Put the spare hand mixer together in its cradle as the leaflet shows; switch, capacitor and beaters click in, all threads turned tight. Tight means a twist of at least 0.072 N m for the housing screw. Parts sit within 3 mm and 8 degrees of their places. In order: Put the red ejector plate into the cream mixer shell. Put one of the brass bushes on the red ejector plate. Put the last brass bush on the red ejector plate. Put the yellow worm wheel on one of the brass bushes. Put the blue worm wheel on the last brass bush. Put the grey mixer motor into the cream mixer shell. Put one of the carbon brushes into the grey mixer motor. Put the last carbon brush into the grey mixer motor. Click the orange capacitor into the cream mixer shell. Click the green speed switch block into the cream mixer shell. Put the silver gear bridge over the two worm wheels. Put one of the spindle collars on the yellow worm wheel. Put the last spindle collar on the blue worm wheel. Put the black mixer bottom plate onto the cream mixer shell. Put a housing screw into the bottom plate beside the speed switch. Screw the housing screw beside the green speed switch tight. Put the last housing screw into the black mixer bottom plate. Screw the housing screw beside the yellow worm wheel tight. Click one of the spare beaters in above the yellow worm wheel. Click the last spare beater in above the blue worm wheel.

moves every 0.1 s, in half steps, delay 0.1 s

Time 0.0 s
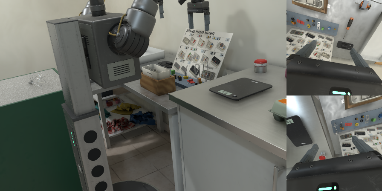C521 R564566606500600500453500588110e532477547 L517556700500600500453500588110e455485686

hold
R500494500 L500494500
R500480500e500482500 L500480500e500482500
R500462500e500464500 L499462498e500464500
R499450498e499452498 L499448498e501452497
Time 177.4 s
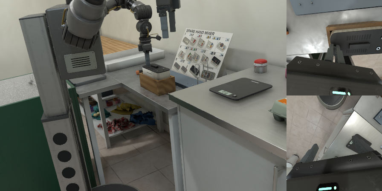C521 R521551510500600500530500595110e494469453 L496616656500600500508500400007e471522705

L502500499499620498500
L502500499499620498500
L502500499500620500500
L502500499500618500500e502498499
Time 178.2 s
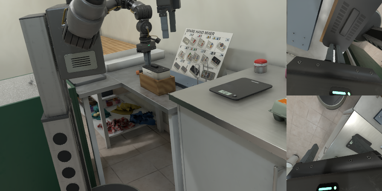C521 R521551510500600500530500595110e494469453 L496616656500600500426500432008e471523705

hold
L500500500500528500500
L500500500500556500500
L500500500500570500500
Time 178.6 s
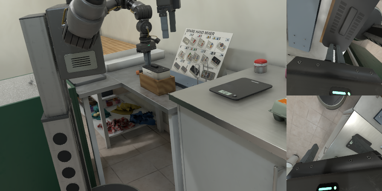C521 R521551510500600500530500595110e494469453 L496616656500600500419500442008e471523705

L500500500500570500500
L500500500500570500500
L500500500500570500500e500496500
L500500500500572500500
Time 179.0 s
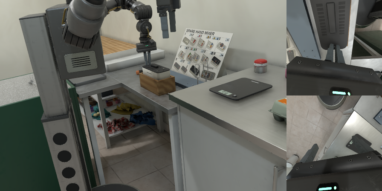C521 R521551510500600500530500595110e494469453 L496616656500600500401500487007e471523705

L500500500500572500500
L500500500500570500500
L500500500500566500500
L500500500500544500500
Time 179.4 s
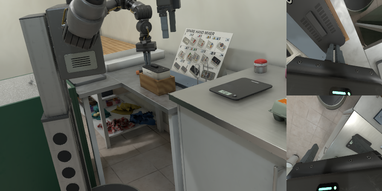C521 R521551510500600500530500595110e494469453 L496616656500600500407500536007e471523705

hold
L500500500500504500500
L498500501500502500497
L498500501500500500500
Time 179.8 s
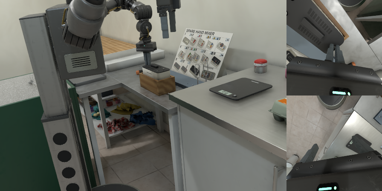C521 R521551510500600500530500595110e494469453 L496616656500600500413500549007e471524705

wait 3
L500500500500500500510
L500500500500500500505
hold
hold
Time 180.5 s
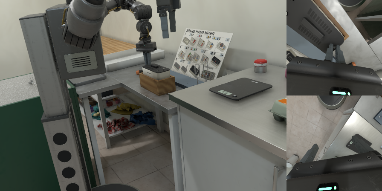C521 R521551510500600500530500595110e494469453 L496616656500600500413500549013e471524705

L500488500
L500466500e494470496
L508458494500484500500
L524468484500458500500
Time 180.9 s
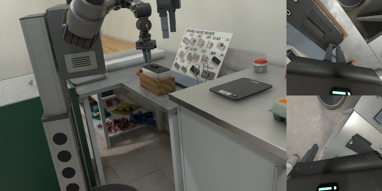C521 R521551510500600500530500595110e494469453 L497612656500600500412500548012e470521705

L539486473500434500506
L552500468500420500500
L555506465500412500500
L555506465500410500500e549496462
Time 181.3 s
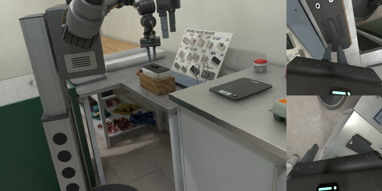C521 R521551510500600500530500595110e494469453 L505609650500600500400500502018e476518701

L553504465500410500500
L554504467500410500500
L553508465499408498500
L554512467499408498500
